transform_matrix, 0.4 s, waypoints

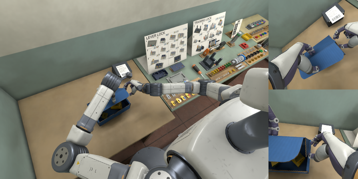R 528 -30 112, 20 52 -83, 96 -29 5, 32, tips 15 23 124, 24 70 125, 7 70 125, -10 40 66, -21 39 60. L 512 101 194, -30 2 -95, -95 4 31, 53, tips 15 -13 124, 24 -81 125, 6 -80 125, -10 -40 66, -22 -39 60. Base. Camera 170 309 934, 35 -40 -84, -61 -78 12
right matrix: 0.215 0.956 0.198 0.528 0.803 -0.288 0.521 -0.030 0.555 0.048 -0.830 0.112; gripper: 0.032; thumb: 0.015 0.023 0.124; index: 0.024 0.070 0.125; middle: 0.007 0.070 0.125; ring: -0.010 0.040 0.066; little: -0.021 0.039 0.060
left matrix: -0.041 -0.952 -0.305 0.512 -0.999 0.038 0.016 0.101 -0.004 0.305 -0.952 0.194; gripper: 0.053; thumb: 0.015 -0.013 0.124; index: 0.024 -0.081 0.125; middle: 0.006 -0.080 0.125; ring: -0.010 -0.040 0.066; little: -0.022 -0.039 0.060
base: 0.000 0.000 0.000

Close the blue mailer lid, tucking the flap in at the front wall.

right matrix: 0.135 0.989 0.057 0.543 0.870 -0.146 0.471 -0.024 0.475 -0.014 -0.880 0.083; thumb: 0.016 0.023 0.124; index: 0.024 0.071 0.126; middle: 0.006 0.070 0.125; little: -0.021 0.039 0.059
left matrix: -0.032 -0.999 -0.021 0.503 -0.999 0.032 0.007 0.103 -0.006 0.021 -1.000 0.174; gripper: 0.052; thumb: 0.016 -0.013 0.124; middle: 0.007 -0.079 0.125; ring: -0.010 -0.041 0.065; little: -0.021 -0.039 0.060
